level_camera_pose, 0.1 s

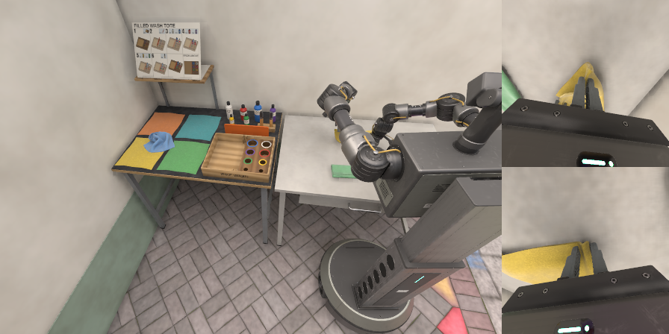R 650 1060 1059, -7 99 13, -48 8 -88, 21. L 485 975 1158, 17 98 2, 27 -7 96, 4. Base. Camera 1855, -4 74 67, 100 6 0
R663765515493599513452508412021 L621744540517598502527493596004 B500500500

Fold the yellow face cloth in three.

R663765516493599513453508412018 L621744540517598502527493596002
